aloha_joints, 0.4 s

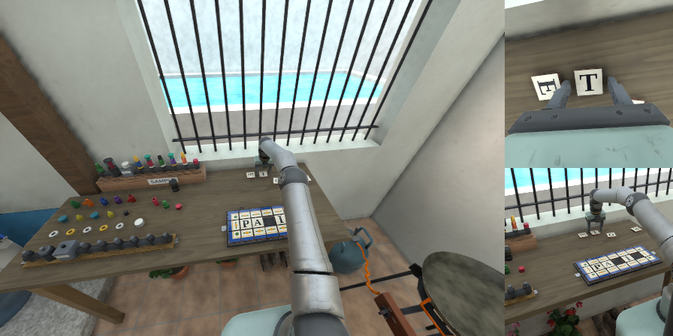R joints 12 73 28 36 -30 66 10, 800 -46 30, 16 -2 -99, -8 -100 0, 66. Torso joints 500. Camera 17 138 703, 77 -11 -63, -14 -99 0
[0.202, 1.269, 0.491, 0.634, -0.517, 1.153, 0.178, 0.60, 0.500]

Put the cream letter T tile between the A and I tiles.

[0.203, 1.274, 0.489, 0.640, -0.518, 1.141, 0.180, 0.60, 0.500]
